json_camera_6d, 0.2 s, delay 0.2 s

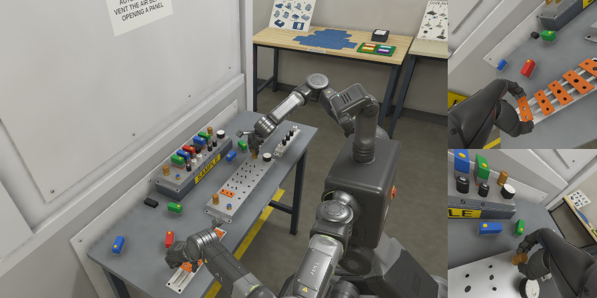R 137 11 1490, 5 80 59, -21 -57 79, 15, tips 6 32 123, 23 58 124, 6 64 125, -10 42 56, -22 41 51. L -126 377 1062, 6 80 60, 85 27 -45, 53, tips 15 -12 124, 25 -81 125, 6 -81 125, -10 -43 56, -22 -42 50. Base. Camera 970, -6 -80 -60
{"right": {"position": [0.137, 0.011, 1.490], "rotation": [-0.976, 0.168, -0.141, -0.213, -0.572, 0.792], "gripper": 0.015, "thumb": [0.006, 0.032, 0.123], "index": [0.023, 0.058, 0.124], "middle": [0.006, 0.064, 0.125], "ring": [-0.010, 0.042, 0.056], "little": [-0.022, 0.041, 0.051]}, "left": {"position": [-0.126, 0.377, 1.062], "rotation": [0.525, -0.536, 0.661, 0.849, 0.274, -0.452], "gripper": 0.053, "thumb": [0.015, -0.012, 0.124], "index": [0.025, -0.081, 0.125], "middle": [0.006, -0.081, 0.125], "ring": [-0.010, -0.043, 0.056], "little": [-0.022, -0.042, 0.050]}, "base": [0.000, 0.000, 0.000]}

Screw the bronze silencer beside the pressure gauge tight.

{"right": {"position": [0.139, 0.009, 1.493], "rotation": [-0.996, 0.004, 0.090, 0.069, -0.598, 0.798], "gripper": 0.000, "thumb": [0.022, 0.061, 0.111], "index": [0.022, 0.051, 0.121], "middle": [0.005, 0.049, 0.118], "ring": [-0.010, 0.043, 0.056], "little": [-0.021, 0.041, 0.051]}, "left": {"position": [-0.126, 0.377, 1.062], "rotation": [0.525, -0.536, 0.661, 0.849, 0.274, -0.452], "gripper": 0.038, "thumb": [0.016, -0.023, 0.123], "index": [0.024, -0.075, 0.125], "middle": [0.005, -0.076, 0.124], "ring": [-0.010, -0.043, 0.056], "little": [-0.021, -0.041, 0.051]}, "base": [0.000, 0.000, -0.001]}
